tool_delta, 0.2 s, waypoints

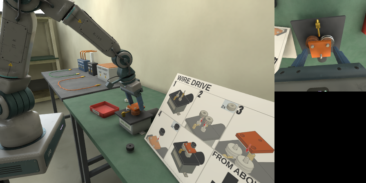R -12 296 695, 23 96 16, -58 0 82, 75. Camera 1256, -1 32 95, 100 2 0

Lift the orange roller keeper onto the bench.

R500500500500500500474
